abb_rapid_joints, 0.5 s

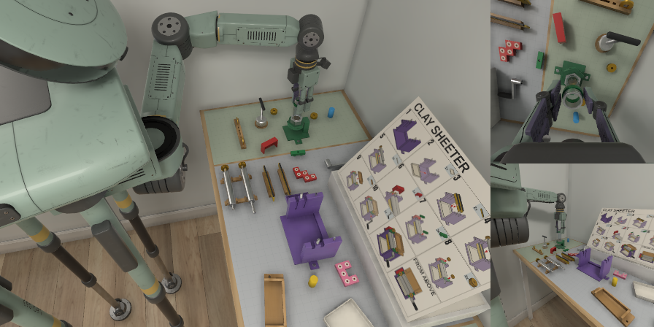R joints -69 110 89 97 70 89 -28, 714 160 139, 0 0 -100, 1 100 0, 40. Torso joints 619. Base. Camera 207 -512 877, 26 56 -79, 90 -43 -1
MoveAbsJ [-68.7,109.9,88.7,97.2,70.1,88.8,-27.7], vmax, fine, tool0;
g_MoveTo 39.8;
Set_torso [619.1];
Set_base [0.0,0.0,0.0];

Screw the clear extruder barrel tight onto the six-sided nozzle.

MoveAbsJ [-68.7,108.3,87.3,97.3,71.6,90.4,-11.0], vmax, fine, tool0;
g_MoveTo 18.8;
